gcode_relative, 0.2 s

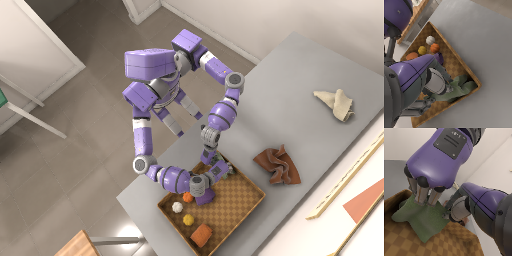R 563 -162 131, 10 34 -94, 7 94 35, 2, tips 16 37 125, 20 55 126, 4 53 127, -13 47 122. L 483 -156 130, 20 32 -93, 8 94 34, 3, tips 13 -34 125, 22 -52 126, 4 -52 128, -12 -47 122. Base. Camera 821 -359 1311, -41 20 -89, 73 66 -19

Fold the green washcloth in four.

T1 G91 G1 X-1.0 Y-11.4 Z-2.7 A0.0 B0.0 C0.0 S0.0
T2 G91 G1 X-1.2 Y-11.5 Z-2.4 A0.0 B0.0 C0.0 S0.4
